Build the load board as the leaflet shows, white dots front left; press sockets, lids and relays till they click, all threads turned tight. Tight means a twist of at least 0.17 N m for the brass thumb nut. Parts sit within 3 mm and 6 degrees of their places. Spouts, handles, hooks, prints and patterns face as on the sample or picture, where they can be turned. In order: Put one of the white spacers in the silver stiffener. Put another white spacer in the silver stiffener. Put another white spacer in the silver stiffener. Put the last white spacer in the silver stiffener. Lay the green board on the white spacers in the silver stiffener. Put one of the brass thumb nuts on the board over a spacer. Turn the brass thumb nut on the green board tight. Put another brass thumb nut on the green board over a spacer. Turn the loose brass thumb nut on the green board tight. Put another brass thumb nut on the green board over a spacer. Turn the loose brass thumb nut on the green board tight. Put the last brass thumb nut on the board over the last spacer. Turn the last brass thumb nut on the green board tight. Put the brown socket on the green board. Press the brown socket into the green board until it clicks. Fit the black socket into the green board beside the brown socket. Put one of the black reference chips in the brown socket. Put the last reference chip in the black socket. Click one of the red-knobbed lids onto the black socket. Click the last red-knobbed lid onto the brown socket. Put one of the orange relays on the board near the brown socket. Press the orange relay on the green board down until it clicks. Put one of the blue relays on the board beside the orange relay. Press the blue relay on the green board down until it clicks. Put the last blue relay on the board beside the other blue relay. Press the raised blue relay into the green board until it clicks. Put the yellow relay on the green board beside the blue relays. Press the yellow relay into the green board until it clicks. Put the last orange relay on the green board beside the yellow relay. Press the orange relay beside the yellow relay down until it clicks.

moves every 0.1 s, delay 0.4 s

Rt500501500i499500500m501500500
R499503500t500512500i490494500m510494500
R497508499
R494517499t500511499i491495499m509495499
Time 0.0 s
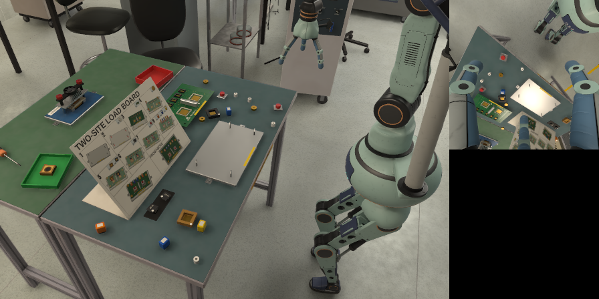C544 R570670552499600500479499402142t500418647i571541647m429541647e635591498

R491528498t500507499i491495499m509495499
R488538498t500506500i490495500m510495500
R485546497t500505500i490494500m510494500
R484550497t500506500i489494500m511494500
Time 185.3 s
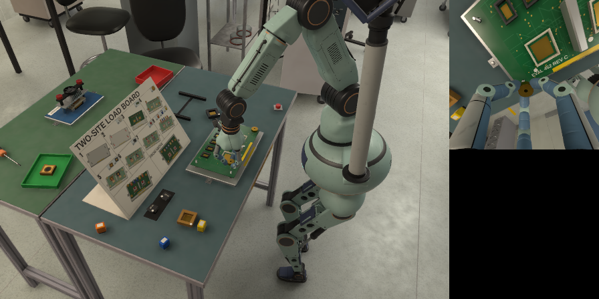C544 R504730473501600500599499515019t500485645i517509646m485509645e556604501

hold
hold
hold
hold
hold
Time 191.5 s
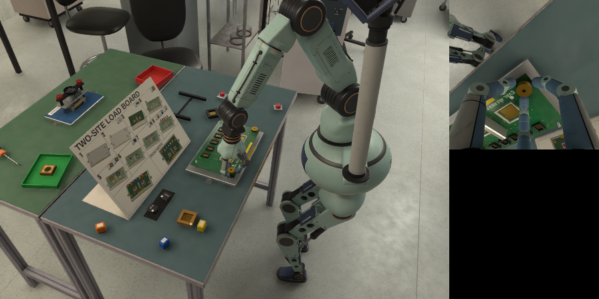C544 R504737473500600500402500479033t500476646i521512647m479512647e552607498

R500500500500442500500
R500500500500442500500
R500500500500443500500
R500500500500443500500
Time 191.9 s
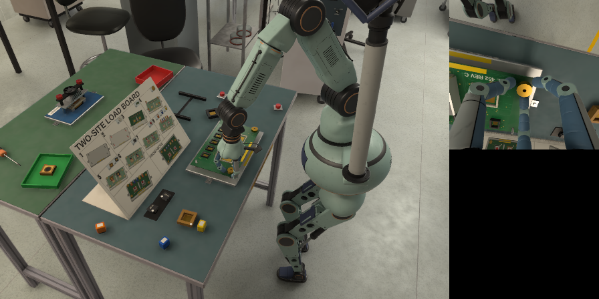C544 R504737473501600499453500412033t500476646i521512647m479512647e552607498

R500500500500443500500
R500500500500442500500
R500499499499442500500
R500499499499442500500t500504501i495498500m505497500
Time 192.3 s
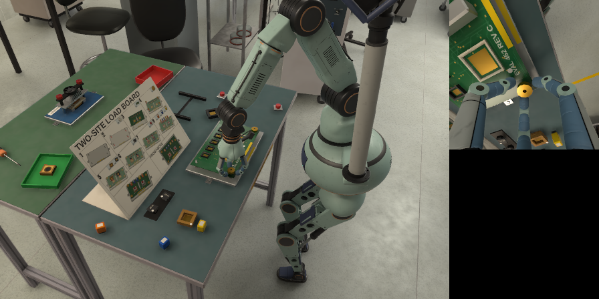C544 R504737473501600500538499407033t500476646i521512647m479512647e552607498

R500500500500442501500
R500500500500447500500t500505500i495497500m505497500
R500500500500468500500t500506500i495497500m505497500
R500500501500488500500t500506500i495497500m501500500
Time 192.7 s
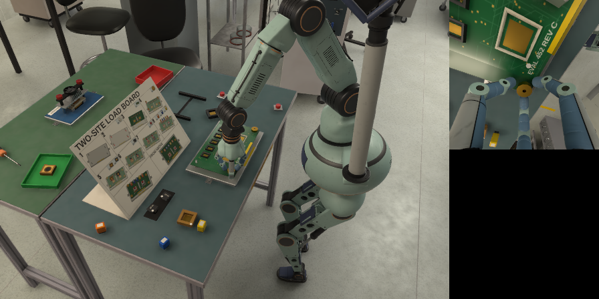C544 R504737472501600499596499471032t500476646i521512647m480512647e552607498

Rt500501500i498499499m503499499
Rt500509495i488492493m515493492
R500501500500505500500t500517490i478487485m526487484
R500500500500525500500t500521488i474484482m530485480
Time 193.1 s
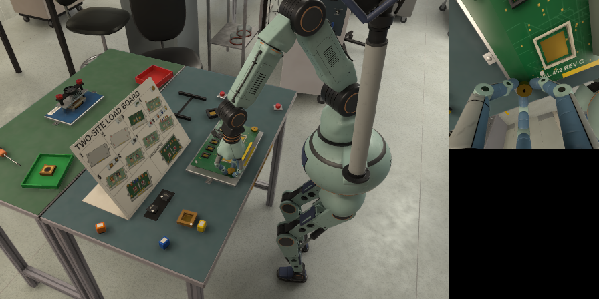C544 R504737472500600500598500522023t500481648i516510648m482509648e552607498

R500500500500546500500t500522487i472484480m530485479
R500499501500556500500t500520489i474485482m527486482
R500499501500557500500t500521488i472484480m529485480
R500499500500557500500
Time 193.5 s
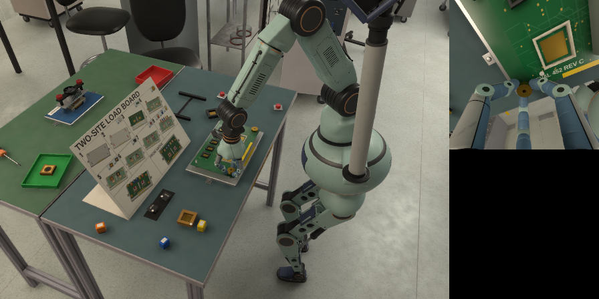C544 R504737472501600500600499506019t500483646i515509646m484508647e552607498

R500499500501557500500
R500499500501558500500m529486480
R500499500500558500500
R500499500500558500500
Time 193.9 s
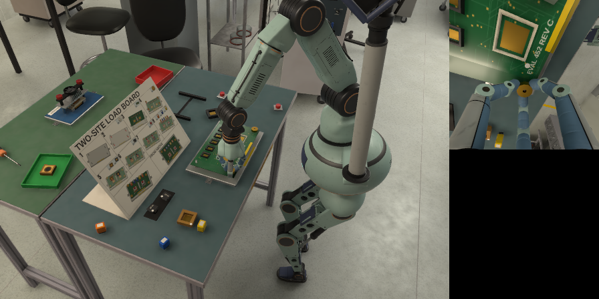C544 R504737472501600499569499428019t500483646i515509646m484507646e552607498

R500499500500557500500
R500499500500558500500
R500499500500557500500
R500499500501558500500
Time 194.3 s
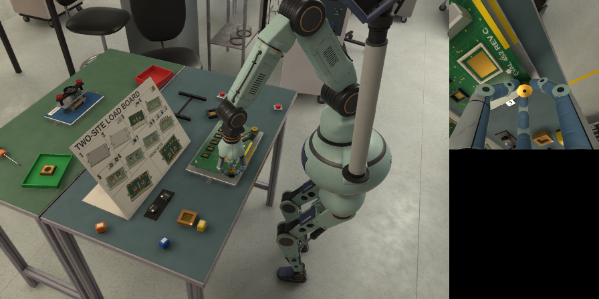C544 R504737473501600500489500401019t500483646i515509646m484508646e552607498

R499499500501557500500
R499499500500558500500
R499499500500558500500
R499499500500557500500
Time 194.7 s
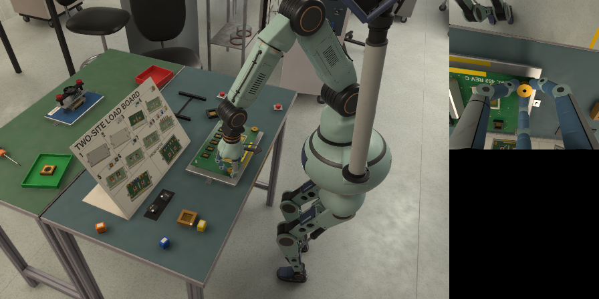C544 R505737473501600500417500445019t500483646i516509646m485508646e552607498

R499499500500557500500
R499499500500558501500
R499499500501558500500
R499499500500558500500m529487481
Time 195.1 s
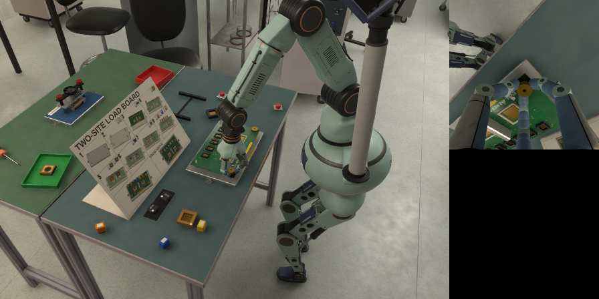C544 R505737473501600500404501529019t500483646i516509646m485507646e552607498

R499499500500558500500
R499499500500558500500
R499499500501558500500t500517491i478488486m523490486
R499499501501558500500t500506497i492495496m508496496
